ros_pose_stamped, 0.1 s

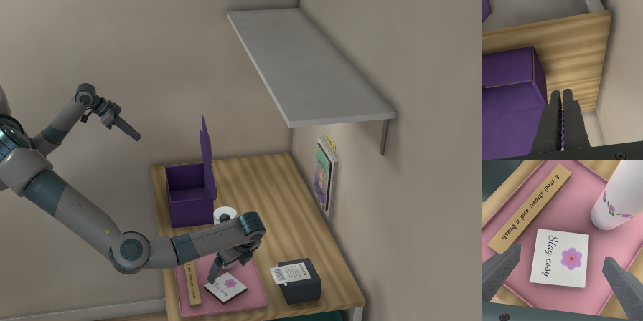R 604 -493 955, -6 43 -90, 99 16 1, 116. L 614 237 1087, 63 -22 -75, 35 94 2, 4. Base. Camera -89 -1737 2200, 44 74 -51, 86 -51 0
right_pose: {position: {x: 0.6042, y: -0.4931, z: 0.9545}, orientation: {x: -0.631, y: -0.744, z: -0.147, w: 0.165}}
right_gripper: {position: 0.1160}
left_pose: {position: {x: 0.6143, y: 0.2369, z: 1.0865}, orientation: {x: 0.170, y: 0.920, z: -0.054, w: 0.350}}
left_gripper: {position: 0.0043}
base: {forward: 0.0000, left: 0.0000, turn_left: 0.000}

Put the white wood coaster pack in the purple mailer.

right_pose: {position: {x: 0.6066, y: -0.4972, z: 0.9488}, orientation: {x: -0.625, y: -0.750, z: -0.136, w: 0.167}}
left_pose: {position: {x: 0.6138, y: 0.2370, z: 1.0868}, orientation: {x: 0.170, y: 0.920, z: -0.055, w: 0.350}}
left_gripper: {position: 0.0072}
base: {forward: 0.0001, left: 0.0000, turn_left: 0.001}
